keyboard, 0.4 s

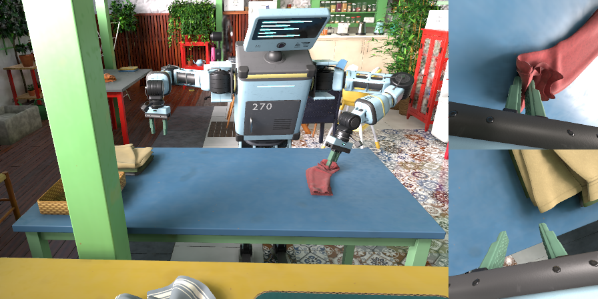R -316 534 1526, -1 100 -1, -96 0 27, 52. L 458 646 1369, -35 93 -15, -86 -38 -35, 8. Base. Camera 663, -1 38 92, 100 2 0

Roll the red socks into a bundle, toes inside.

L> a2 r7 s2 i2 q1 l1 x2
